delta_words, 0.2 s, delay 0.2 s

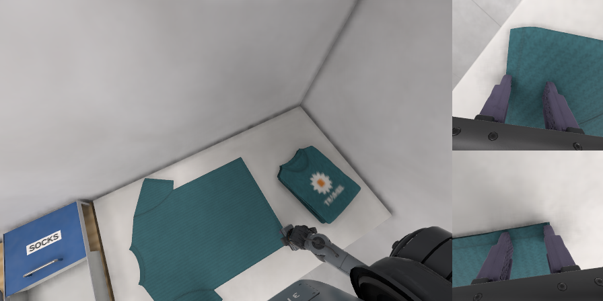R 285 993 -2, 0 100 1, 46 0 -89, 44. L -87 993 -308, 0 100 0, -86 0 51, 44. Base. Head -27 65. Camera 1008, 0 91 42, 100 0 0

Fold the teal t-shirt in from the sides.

R left 2 down 2 away 2 tipaway 0 close 10 L left 4 down 2 away 2 tipaway 0 close 18 B500500500
